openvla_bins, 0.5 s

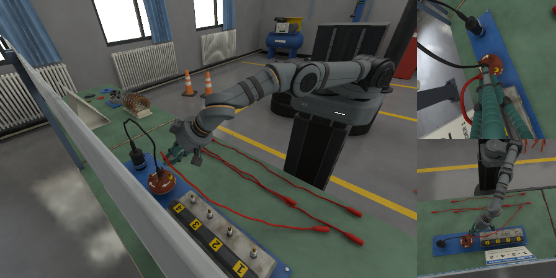R -139 75 679, -57 53 63, 47 -42 78, 20. Base. Camera 619, -7 -82 -57

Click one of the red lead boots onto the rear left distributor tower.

110 154 119 90 157 171 0 128 128 128
